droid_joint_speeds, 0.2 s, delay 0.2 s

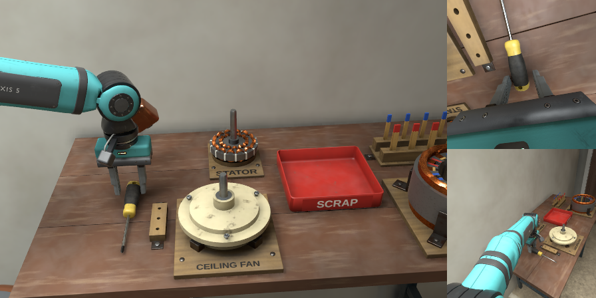R joints -43 -12 123 0 69 -67, 390 311 32, 0 0 -100, -94 -35 0, 46. Camera 841 -394 639, -26 80 -53, 95 30 -3

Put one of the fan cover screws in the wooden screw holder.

[0.32, 0.16, -0.33, 0.00, 0.17, -1.59, 0.81]
